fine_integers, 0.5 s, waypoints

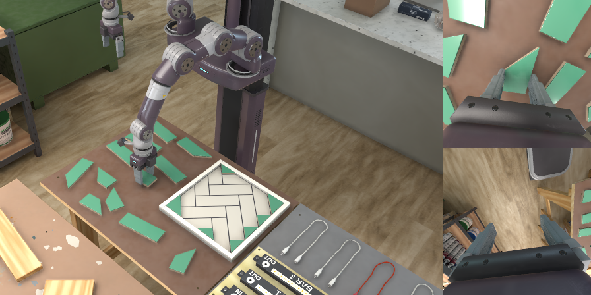R 281 -369 215, 0 -1 -100, 0 100 -1, 94. L 529 180 27, 0 0 -100, -98 -22 0, 51. Base. Camera 1296 1315 1382, -54 -52 -66, -73 68 6
28119,-36928,21488,-3,31370,-92,9400,52879,17956,2664,24514,-19614,-17,5087,0,0,0

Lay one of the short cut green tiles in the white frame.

28077,-36944,21494,-3,31365,-86,9400,46702,22916,7023,21684,-22648,-32,4503,1,-2,-1
